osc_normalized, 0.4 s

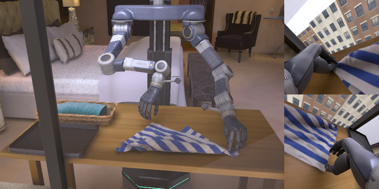R 522 22 67, 3 -1 -100, 89 -45 3, 41, tips 15 19 124, 21 74 125, 4 75 125, -12 74 121, -28 77 109. L 705 365 27, 46 0 -89, -86 -27 -44, 0, tips 14 -40 124, 24 -48 125, 4 -50 126, -13 -47 121, -28 -49 109. Base. Camera 1648 150 617, -92 -14 -36, -15 99 -1

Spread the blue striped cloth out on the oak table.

[-0.029, 0.019, -0.019, 0.006, 0.008, -0.024, 0.15, 0.000, 0.000, 0.000, 0.000, 0.000, 0.000, 0.000, 0.000, 0.000, 0.000, 0.000, 0.000, 0.000, 0.000, 0.000, 0.000, 0.000, 0.000, 0.000, 0.000, 0.000, 1.00, 0.000, 0.000, 0.000, 0.000, 0.000, 0.000, 0.000, 0.000, 0.000, 0.000, 0.000, 0.000, 0.000, 0.000, 0.000, 0.000, 0.000, 0.000]
